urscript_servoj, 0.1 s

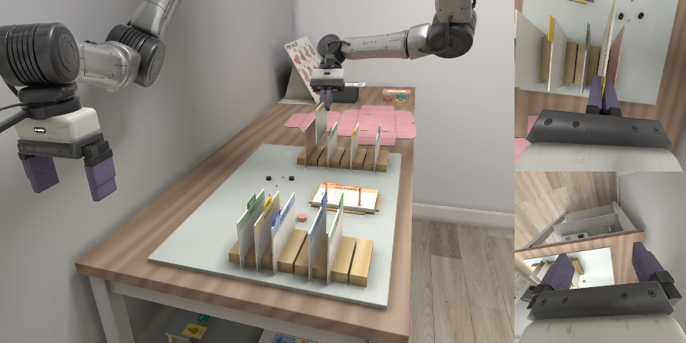R joints 35 15 -25 76 26 -103 20, 580 -222 1005, 0 0 -100, 0 -100 0, 94. L joints -37 14 -96 93 -73 -93 101, -170 -17 932, 58 0 -82, -2 -100 -1, 3. Torso joints 641. Base. Camera 949 199 1224, -85 -34 -40, -34 94 -6
servoj([0.6036, 0.2620, -0.4336, 1.3240, 0.4583, -1.7909, 0.3449]) # right
rq_move(0) # right
servoj([-0.6485, 0.2448, -1.6766, 1.6267, -1.2736, -1.6160, 1.7617]) # left
rq_move(248) # left
set_torso([0.641])
set_base([0.000, 0.000, 0.0000])

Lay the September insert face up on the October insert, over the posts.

servoj([-0.6474, 0.2546, -1.7374, 1.6726, -1.3593, -1.6973, 1.6105]) # left
rq_move(255) # left
set_base([0.000, 0.000, -0.0001])
